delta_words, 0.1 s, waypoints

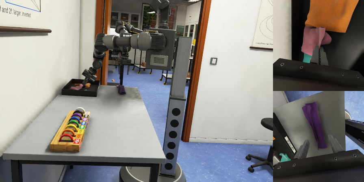R -83 312 1812, 0 100 -1, 100 0 6, 61. L -397 423 1719, -52 85 -4, 85 52 8, 3. Base. Camera 464, 2 25 97, 100 -9 0

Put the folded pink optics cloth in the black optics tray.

R right 1 L right 9 down 7 away 1 tipaway 0 close 3 B500500500
